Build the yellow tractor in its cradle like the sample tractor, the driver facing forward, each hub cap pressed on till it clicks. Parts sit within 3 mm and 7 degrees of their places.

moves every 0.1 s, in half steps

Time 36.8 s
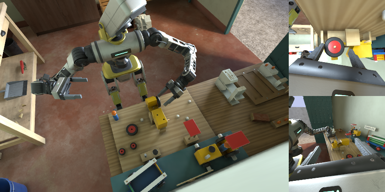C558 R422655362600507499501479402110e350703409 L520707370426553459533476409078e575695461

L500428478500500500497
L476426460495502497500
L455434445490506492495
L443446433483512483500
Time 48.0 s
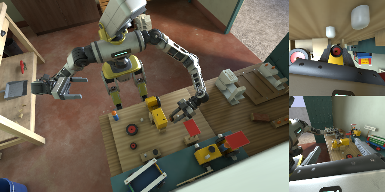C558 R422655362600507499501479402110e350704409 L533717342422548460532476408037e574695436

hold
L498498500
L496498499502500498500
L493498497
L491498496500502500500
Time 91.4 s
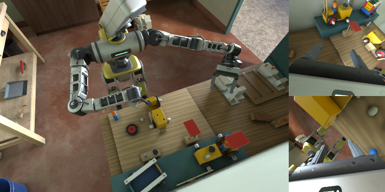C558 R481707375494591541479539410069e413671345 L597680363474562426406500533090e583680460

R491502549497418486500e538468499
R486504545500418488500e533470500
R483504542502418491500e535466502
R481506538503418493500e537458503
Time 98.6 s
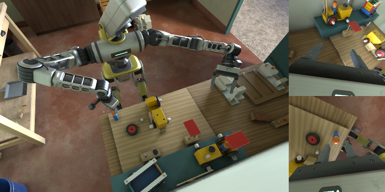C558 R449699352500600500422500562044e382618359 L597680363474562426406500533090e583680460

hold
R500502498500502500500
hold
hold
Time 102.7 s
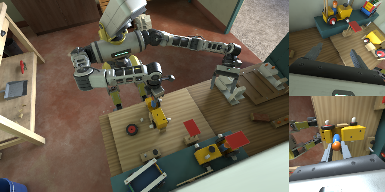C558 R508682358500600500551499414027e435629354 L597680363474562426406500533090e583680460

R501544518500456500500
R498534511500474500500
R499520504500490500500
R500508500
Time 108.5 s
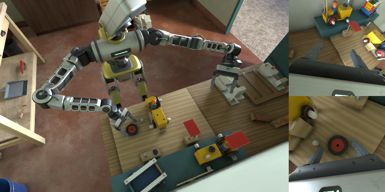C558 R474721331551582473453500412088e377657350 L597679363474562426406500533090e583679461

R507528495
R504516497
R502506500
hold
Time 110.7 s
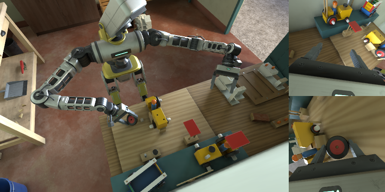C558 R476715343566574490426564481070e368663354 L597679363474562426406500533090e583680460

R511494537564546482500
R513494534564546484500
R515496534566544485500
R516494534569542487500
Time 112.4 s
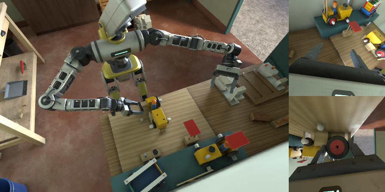C558 R488712360582555514468524592070e371674355 L597679363474562426406500533090e583679461

R508498500
R509500502
R509500502
R509500504
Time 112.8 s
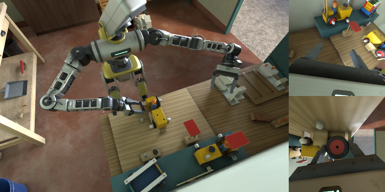C558 R490712361582555514468524592070e373674354 L597679363474562426406500533090e583679461

R511500504
R511500504
R511500502
R509500502
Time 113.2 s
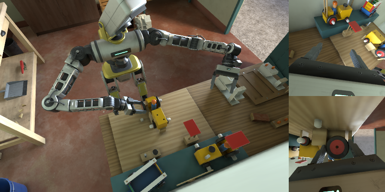C558 R493712361582555514468524592070e375675353 L597679363474562426406500533090e583679461

R509500504
R511500504
R511500502
R509500504
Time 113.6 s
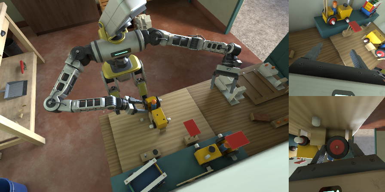C558 R495712362582555514468524592070e378676352 L597679363474562426406500533090e583679461

R509500504
R511500504
R509500502
Re505490495
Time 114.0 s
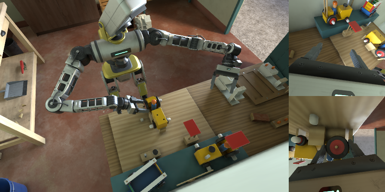C558 R497712363582555514468524592070e380676352 L597680363474562426406500533090e583679461

R500498500
R500498500500500502500
hold
R500500500
hold
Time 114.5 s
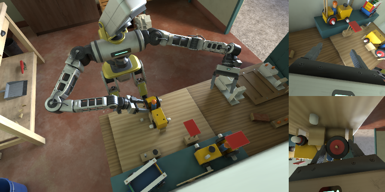C558 R497712363582556514468524592070e380675351 L597680363474562426406500533090e583679461

R500500500500500500510
R500500500500500500508
hold
hold
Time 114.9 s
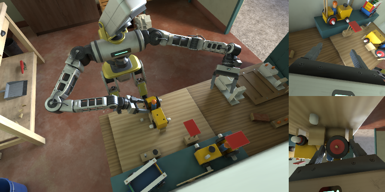C558 R497712363582556514468524592078e380675351 L597679363474562426406500533090e583679461

R496500499
R487498496
R478494492492496500500
R469492487482490499500
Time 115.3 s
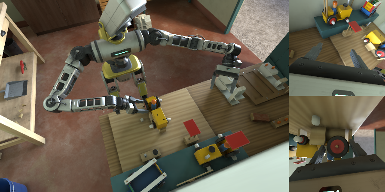C558 R494711362582556513467526591078e377674352 L597679363474562426406500533090e583679461

R468490484468482502497
R474486482454474503500
R483484483442466503491
R491484483434460504500
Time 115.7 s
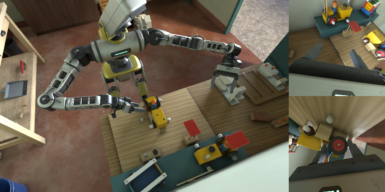C558 R488708358579561509451553569066e373669353 L597679363474562426406500533090e583679461

R495484483432456507489e512466490
R497486482432454509500e510460488
R497486482432452509489
R496490480433450511500
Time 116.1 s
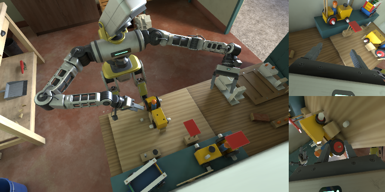C558 R487705354573569502432572515044e376661351 L597680363474562426406500533090e583679461

R498496478435450512490
R500502480437448514500
R501508482438446516500
R499516484440446517500e523476492
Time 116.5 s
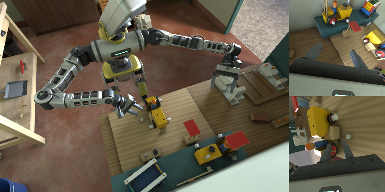C558 R487705350566575494431556454034e379656349 L597680363474562426406500533090e583679461

R498520488443446519500e525472491
R499524492443444521500
R499526494449446520500
R501526496456454516500
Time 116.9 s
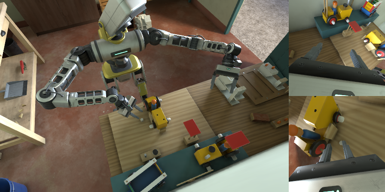C558 R487710348558581487455518413034e385652347 L597679363474562426406500533090e582679461

R501522496468466512500
R502518498481480508500
R502512500491490504500
R502506500
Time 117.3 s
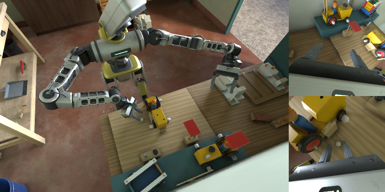C558 R487714348555582483471500404034e388652346 L597679363474562426406500533090e582679461

hold
R500500500
hold
R502506500
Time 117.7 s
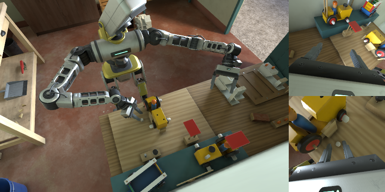C558 R487715347555582483471500404034e388652346 L597679363474562426406500533090e582679461

R504514499
R507526497
R511538496e517518495
R513540495e522516496
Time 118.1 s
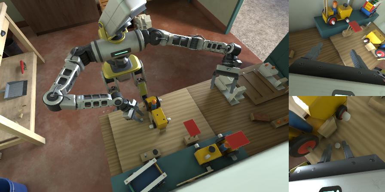C558 R490721347555582483471500404034e391655345 L597679363474562426406500533090e582679461

R510532498
R506520497
R504510499
R502504500
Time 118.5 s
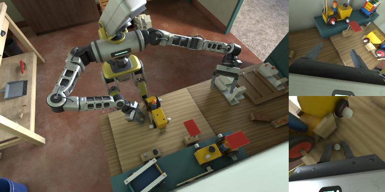C558 R491725346555582483471500404034e393657345 L597679363474562426406500533090e583679461

hold
R500500500500500500474
hold
hold
hold
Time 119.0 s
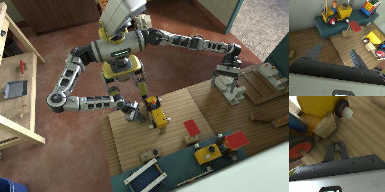C558 R491725346555582483471500404018e393658345 L597679363474562426406500533090e583679461

hold
hold
R498492500502502500500
R494484501504504499500
R493478503511512496500
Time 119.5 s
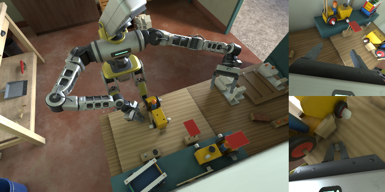C558 R490723346555582484468503405018e392657345 L597679363474562426406500533090e583679461

R493476505523524492500
R491480508536536487500
R492484510548546485500
R494486511554552484500e471518509
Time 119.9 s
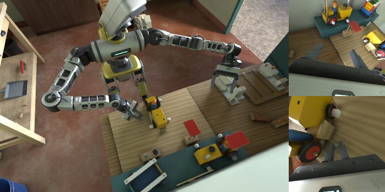C558 R488719348560580491444533424018e386659346 L597679363474562426406500533090e583679461

R494488511556554485500e471514509
R494490513559552487500
R492492514561552489500
R492492514561552490500
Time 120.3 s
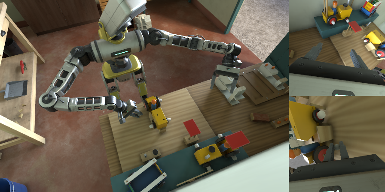C558 R487717351566575501427564474018e380663349 L597679363474562426406500533090e583679461

R492492514562550492500
R494492513564550494500
R494492513564548496500e481510510
R492492514565546498500e481506510
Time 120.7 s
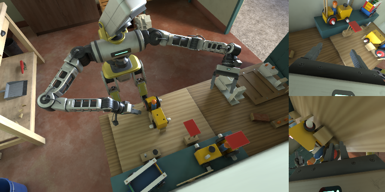C558 R485715354571570511432565534018e375667351 L597680363474562426406500533090e583679461

R493492516567546500500e484510511
R495494515568544503500e485510509
R497494515568542505500
R501494516566540506500
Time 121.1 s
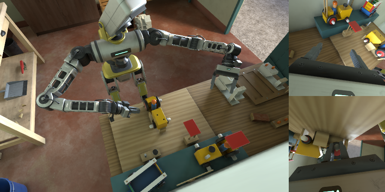C558 R484713358575563521451532581018e372669353 L597680363474562426406500533090e583679461

R505492515560536505500
R511496514548528505500
R514498512534520506500
R516498507519510503500
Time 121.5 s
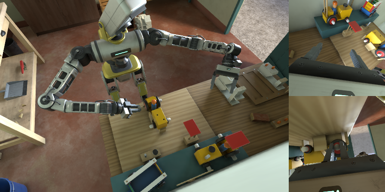C558 R487712360577558526467501594018e373670353 L597680363474562426406500533090e583679461

R511498506508504500500
R507500503
hold
R500500500
hold
R500500500
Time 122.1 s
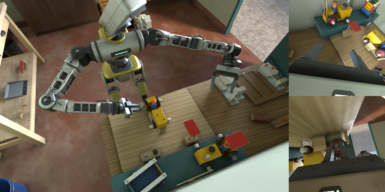C558 R488712361577557526468500595018e374671353 L597679363474562426406500533090e583679461

R504500499
R506498499
R508498500
R509500502
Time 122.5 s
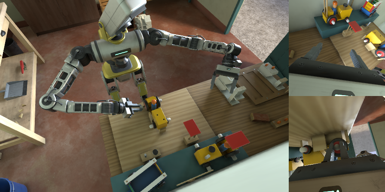C558 R489712361577557526468500595018e375671352 L597679363474562426406500533090e583679461

R511502502
R511500502
R509500504
R509500504
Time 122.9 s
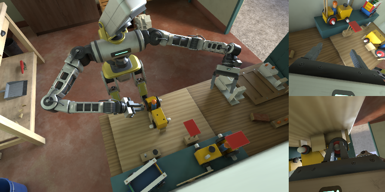C558 R491712361577558526468500595018e377671351 L597680363474562426406500533090e583679461

R509500504
R509500502
R506500501
hold
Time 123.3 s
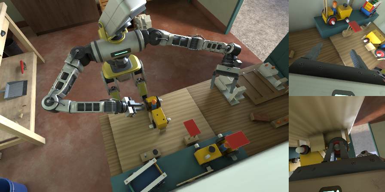C558 R492712362577558526468500595018e379671351 L597679363474562426406500533090e583679461

hold
hold
R509500502
R513500504
R517500503
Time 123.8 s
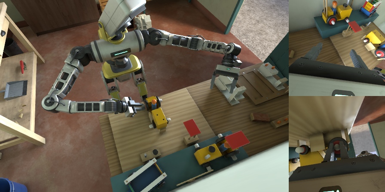C558 R492712362577558527468499595018e379671351 L597679363474562426406500533090e583679460

R519500503
R517500503
hold
hold
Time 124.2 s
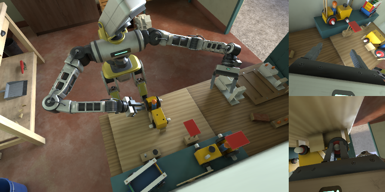C558 R493712363577558527468499595018e380671350 L597679363474562426406500533090e583679461

R517500503
R519500503
R519500503
R519500503
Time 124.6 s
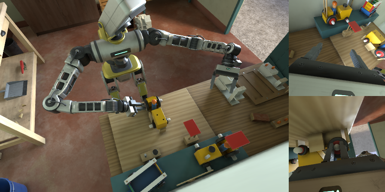C558 R494712363577558527468499595018e380671350 L597679363474562426406500533090e583679461

hold
R519500503
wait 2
R514500501
R508500500
R506500499
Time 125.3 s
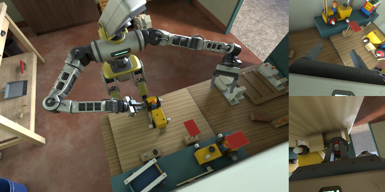C558 R494712363577558526468499595018e380671350 L597679363474562426406500533090e583679461

R504500497500500498510
R502500498500500498507
hold
hold
R500498500
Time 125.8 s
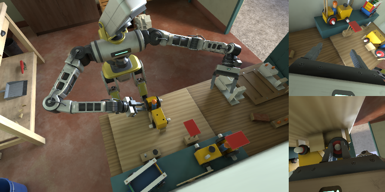C558 R494712362578557526468500595025e380671350 L597679363474562426406500533090e583679461

R491498498
R482496491496498501500
R468492480486494501500
R461486465474490501500
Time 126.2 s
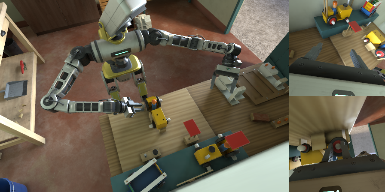C558 R490711360577559525466504594025e376670352 L597679363474562426406500533090e583679461

R462480448456482504500
R471476434442474507500
R485478421432468509500
R496480413427464512503e522464486
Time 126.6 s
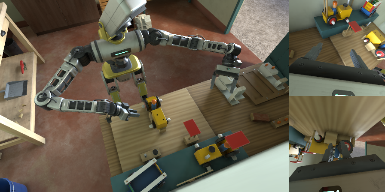C558 R484706346571570512449538577025e374664352 L597679363474562426406500533090e583679461

R504480412428460516500e533462482
R510482411428458520500e541466480
R512486410431456525500e549466479
R514488412434454529500
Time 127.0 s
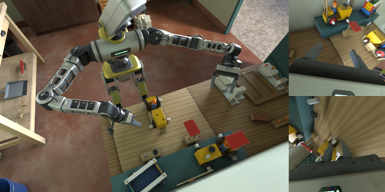C558 R485703327558581492424558529028e383656347 L597680363474562426406500533090e582679461

R516488412437452532500
R516492412440452536503
R518500413444452539500
R519510417449452540500
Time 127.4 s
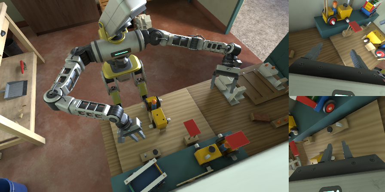C558 R489701307542586472410536475031e397650344 L597679363474562426406500533090e583679461

R517520430456456537500
R514524444466464533500
R511526463476478523500
R508522480486488513500
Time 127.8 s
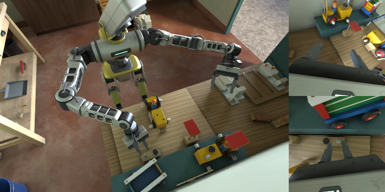C558 R492706294530586459416503446031e409650343 L597680363474562426406500533090e583679461

R502512491495494505500
R500504498
hold
hold
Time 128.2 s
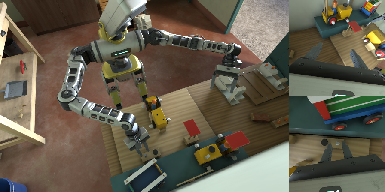C558 R492707293529586457418500443031e410651343 L597679363474562426406500533090e583679461

R502510498
R503520495
R505530493
R504536491
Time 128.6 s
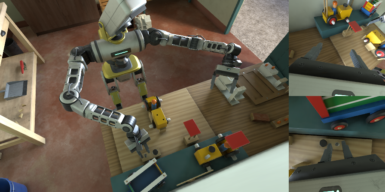C558 R493712292529586457418500443031e411653343 L597679363474562426406500533090e583679461

R504532491
R503524493
R504514497
R502508500
